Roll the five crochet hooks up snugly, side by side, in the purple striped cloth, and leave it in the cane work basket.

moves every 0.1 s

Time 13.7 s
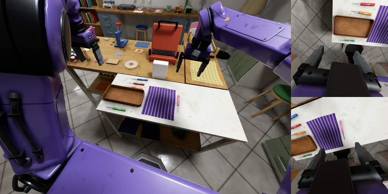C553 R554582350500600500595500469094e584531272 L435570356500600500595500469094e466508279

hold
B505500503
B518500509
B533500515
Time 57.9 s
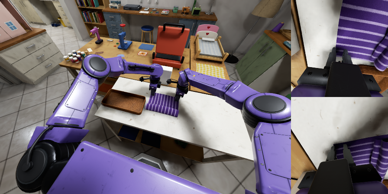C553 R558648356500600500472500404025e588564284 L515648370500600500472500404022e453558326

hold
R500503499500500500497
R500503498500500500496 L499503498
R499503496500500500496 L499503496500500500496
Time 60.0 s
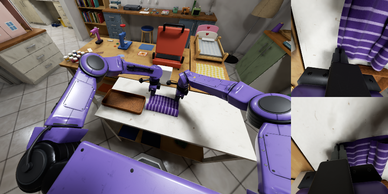C553 R557648354500600500472500404002e590563283 L515648367500600501472501404004e451557326

hold
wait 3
R500500498 L499499498
R499496496 L498495496e495498501
R498491493 L497490493
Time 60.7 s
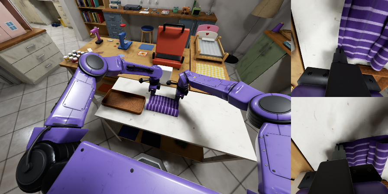C553 R557648353500600500472500404002e590562282 L514648366500600501472501404002e450556326

R497486490 L497485489
R496482485 L495481484
R494480480 L494479479
R493477476500500500500e511475487 L493476475
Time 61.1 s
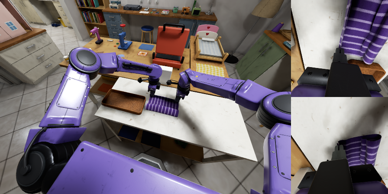C553 R556643348500600500472500404002e594557280 L513642361500600501472501404002e446551324

R492475473e511473485 L492474472
R492473472e511475484 L491472471
R492472471500500500500 L491471470
R492472472503500499500 L492472470503500499500
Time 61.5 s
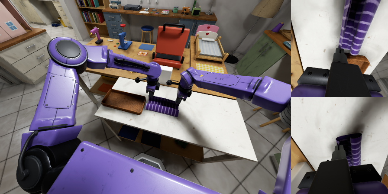C553 R553633339500600501472501404002e598548274 L510632351501600501472501404002e440541321

R492473472507500497500 L492473471507500498500
R492476472510500496500 L492476470510500497500e479473482
R492481472511500496500 L491481470511500497500e481476482
R492492473512500497500 L491493470511500497500e486480484
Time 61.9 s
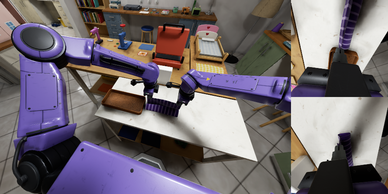C553 R550625329504599512472512405002e602539266 L507623341504599512472513405002e432532315

R493503474511500497500 L492505472511500497500e493483486
R493512475511500497500 L493514475511500497500e501486489
R493517477511500496500 L494518477512500497500e507488491
R494521480512500496500 L494522480512500497500
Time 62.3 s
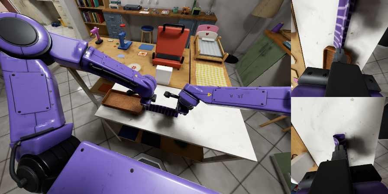C553 R547627320508596526473527408002e604536262 L504627331508596526473527408002e431526310

R495523484512500497500 L495525483512500497500
R497526488512500497500 L496528488511500497500
R498528492512500497500 L498529493511500497500
R499527497512500497500 L499528498511500497500
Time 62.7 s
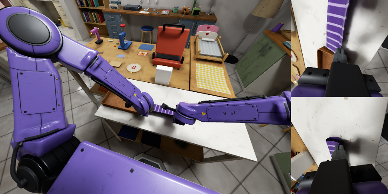C553 R546636315512591540474541413002e601536265 L503636327511591540475541412002e440525310

R500525501512500497500 L500526502512500496500e524517514
R501521504512500496500 L501522505512500496500
R501517506511500496500 L503518507511500496500
R501510505508500498500 L502510506508500497500
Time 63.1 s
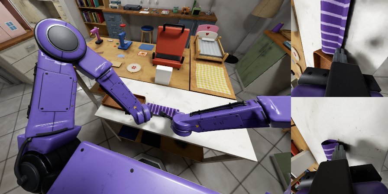C553 R546644316515584552477554419002e596540271 L503645328515584552477554419002e448531314

R501505503504500499510 L501504503504500499510
R500501500 L500500500
R499500498 L500499498
R499499495497500501500 L498499496497500501500
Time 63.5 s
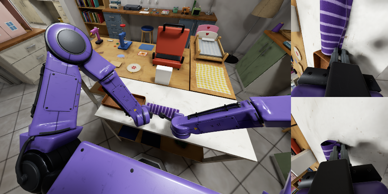C553 R546646316516582555477557421012e595541273 L503646328516582555477557421012e449532315

R498497492493500502500 L497497493493500502500
R498492491488500503500 L497491491488500504500
R500485490484500504503 L499483491485500505505
R512473488482500505500 L506469495484500505500e479477482
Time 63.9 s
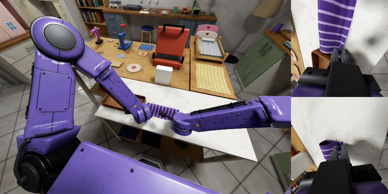C553 R546643313514588545475547415015e598539269 L502643326512589545475546415017e446528312

R525463485481500506503 L516459500484500504513e479482484
R540461482483500506500 L531460504484500504500e490493494
R549465480485500505503 L543468508484500504513e507507506
R555472479485500504500 L551482511484500504500e523519516
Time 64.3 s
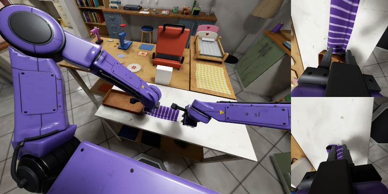C553 R558630308507596526473527408021e612534251 L511630327507596527473528408043e442524310

R556477479485500504503 L554492512484500504513e533526519
R553484479483500505500 L548503511482500504500
R546490479482500505500 L540508508482500504500
R530496485486500503500 L524508504487500503500
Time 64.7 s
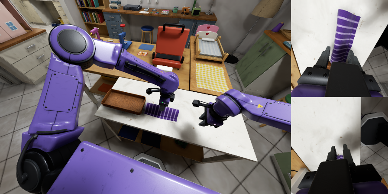C553 R576624300501600507472507404024e621537233 L528629331501600506472506404056e454535316

R514498493492500501500 L511505502
hold
hold
R500500499
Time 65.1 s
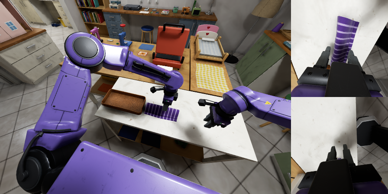C553 R580623298500600500472500404024e622538232 L531630331500600500472500404056e458538318

hold
hold
hold
R500500500
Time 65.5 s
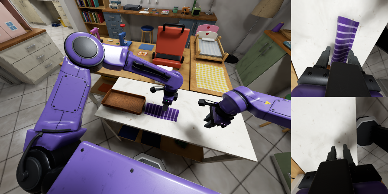C553 R580623298500600500472500404024e622538232 L531630331500600500472500404056e457538317

hold
R501501500
hold
hold
hold
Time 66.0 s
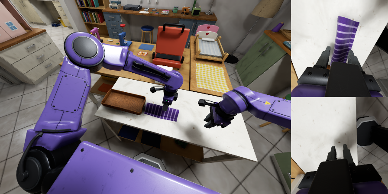C553 R580623298500600500472500404024e622538232 L531630331500600500472500404056e457538317

L500514500
L500528500
L499536499
R500500500 L499533500e507518507
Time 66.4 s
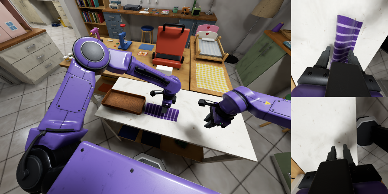C553 R580623298500600500472500404024e622538232 L531640331500600500472500404056e459541319

L499526500
L500520500
L500515500
L500510500
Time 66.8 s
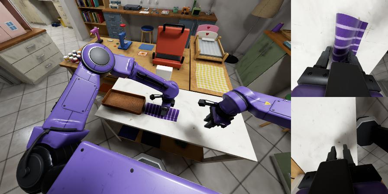C553 R580623298500600500472500404024e622538232 L531647331500600500472500404056e461546320

L500506500
hold
hold
hold
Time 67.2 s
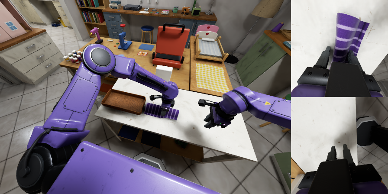C553 R580623298500600500472500404024e622538232 L531648331500600500472500404056e462547321

L500500500500500500496
hold
hold
L500500500500500500496
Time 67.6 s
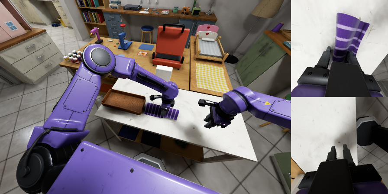C553 R580623298500600500472500404024e622538232 L531648331500600500472500404048e462547320

hold
L500500500500500500496
hold
L500500500500500500496
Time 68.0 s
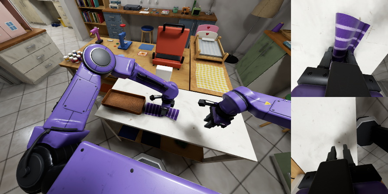C553 R580623298500600500472500404024e622538232 L531648331500600500472500404040e462547321

hold
L500500500500500500496
hold
L500500500500500500496
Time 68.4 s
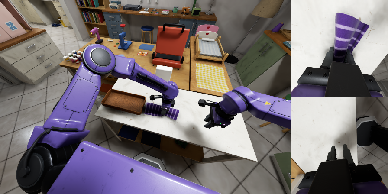C553 R580623298500600500472500404024e622538232 L531648331500600500472500404033e462547321

hold
L499500500500500500496
hold
L499501500500500500496
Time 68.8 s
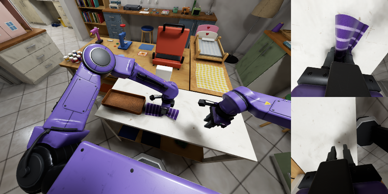C553 R580623298500600500472500404024e622538232 L531648331500600500472500404030e462547321

L500501500
hold
hold
hold
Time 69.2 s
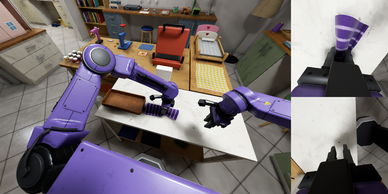C553 R580623298500600500472500404024e622538232 L531648331500600500472500404030e462547321

hold
hold
hold
L500497500
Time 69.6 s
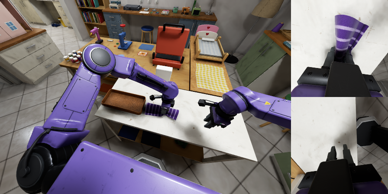C553 R580623298500600500472500404024e622538232 L531648331500600500472500404030e462547321

L500492500
L500481500
L500470500
L500456499500500500496e487480494
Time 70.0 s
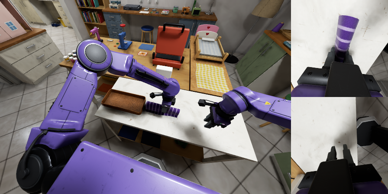C553 R580623298500600500472500404024e622538232 L531640331500600500472500404028e460543319

L496448500
L480449506500500500496
L460458513
L442471519e442486496
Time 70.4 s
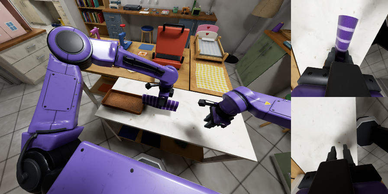C553 R580624298500600500472500404024e622538232 L523623334501600501472501404027e450535317

L432483521e436495496
L427493522e435502494
L426500523e436507491
L426506523e439512489
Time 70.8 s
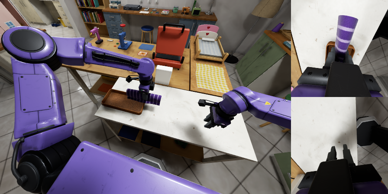C553 R580623298500600500472500404024e622538232 L497621342501600501472501404027e427534315

L427511523e442517487
L429519522e447522487
L434526520e455526488
L448534515
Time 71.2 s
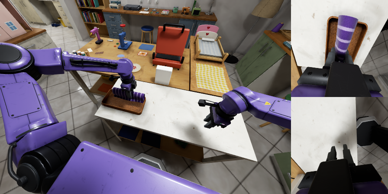C553 R581624298500600500472500404024e622538232 L473628349501600500472500404027e407542310

L465538510
L481534501
L490526494
L494518488
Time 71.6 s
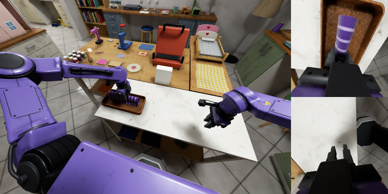C553 R580623298500600500472500404024e622538232 L466639350500600500472500404027e402547309

L495513485
L496510486
L497509489
L498508493
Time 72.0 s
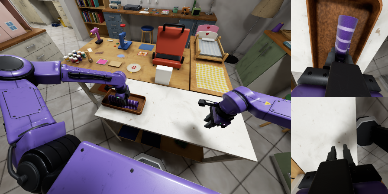C553 R580623298500600500472500404024e622538232 L465643345500600500472501404027e400549309

L499507496
L500506498
L500505499
hold
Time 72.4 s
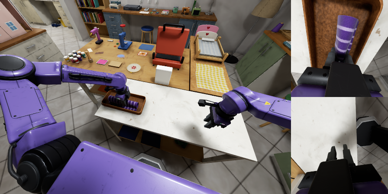C553 R580623298500600500472500404024e622538232 L464644345500600501472501404027e400549309

hold
hold
L499505499499500500514
hold
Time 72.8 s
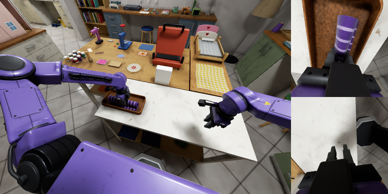C553 R580624298500600500472500404024e622538232 L464644345499600500472500404041e400549309

hold
hold
L500498500
L500495500
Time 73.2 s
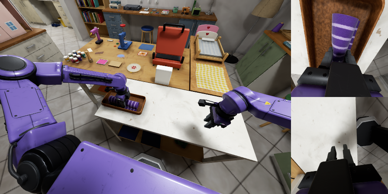C553 R580623298500600500472500404024e622538232 L464645345500600500472500404041e400549309

L500490500e494501496
L500480500e493497493
L500468500500500500505e492493490
L500456498
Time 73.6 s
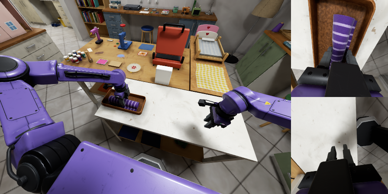C553 R580623298500600500472500404024e622538232 L464637344500600500472500404046e398548307

L499449495
L497447488
L495449482
L496464483
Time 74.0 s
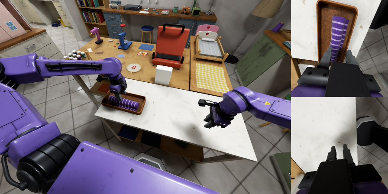C553 R580624298500600500472500404024e622538232 L463618340500600501472501404046e393543300

L497482490
L499496497
hold
hold
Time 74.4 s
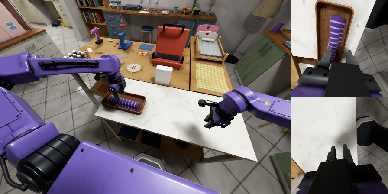C553 R580624298500600500472500404024e622538232 L463616339500600500472500404046e392542297

hold
hold
hold
hold
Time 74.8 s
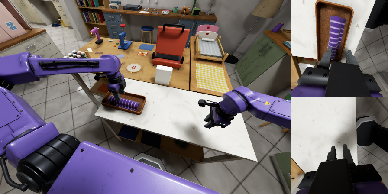C553 R580623298500600500472500404024e622538232 L463616339500600500472500404046e392542297

hold
hold
hold
hold
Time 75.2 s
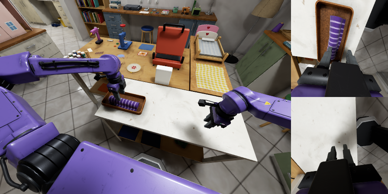C553 R580623298500600500472500404024e622538232 L463616339500600500472500404046e392542297

hold
hold
hold
hold
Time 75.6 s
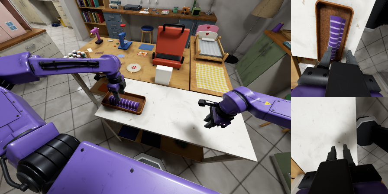C553 R580623298500600500472500404024e622538232 L463616339500600500472500404046e392542297

hold
hold
hold
hold
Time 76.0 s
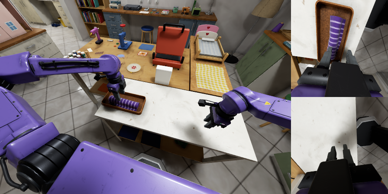C553 R580623298500600500472500404024e622538232 L463616339500600500472500404046e392542297

done
